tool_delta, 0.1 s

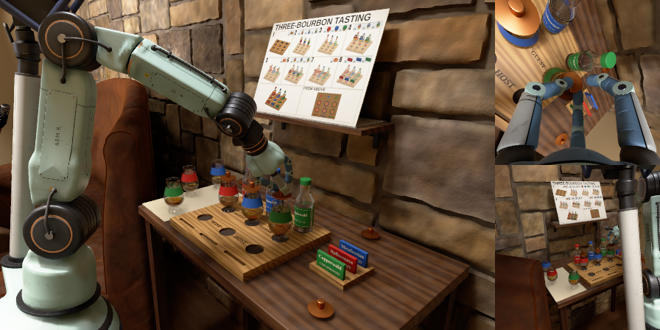R 87 310 830, 45 80 40, 88 -30 -37, 21, tips 0 -16 146, 21 12 147, -12 8 146. Base. Camera 486, 0 29 96, 100 1 0

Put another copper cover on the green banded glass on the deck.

R498499501503500502486t500505498i501499500m504493497
